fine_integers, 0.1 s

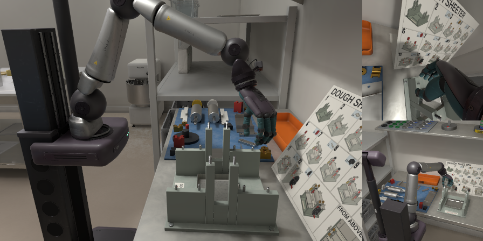R 591 -130 136, -17 7 -98, 76 -62 -17, 35, tips 15 22 124, 21 72 126, 4 72 125, -13 72 121, -28 74 109. Base. Camera 450 -843 439, -9 94 -34, 100 8 -2
59087,-12998,13624,-27094,-12912,1818,3504,1506,2176,12434,2100,7166,12561,355,7195,12538,-1263,7205,12140,-2790,7391,10920,0,0,0

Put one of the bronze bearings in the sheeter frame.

60489,-10518,13248,-28303,-10017,1407,3534,1522,2144,12430,2097,7172,12559,357,7201,12535,-1261,7210,12137,-2789,7408,10920,-12,-9,1
